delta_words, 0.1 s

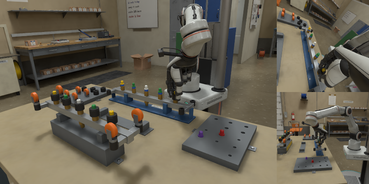R 146 298 789, 0 100 0, -12 0 99, 21, tips 17 46 176, 34 87 178, 8 90 178, -14 61 79, -31 59 72. Base. Camera 402, -2 33 94, 100 5 0

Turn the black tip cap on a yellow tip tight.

R up 1 cw 2 close 15t509527491i497485495m500486494r500500500l501500501 B500500500
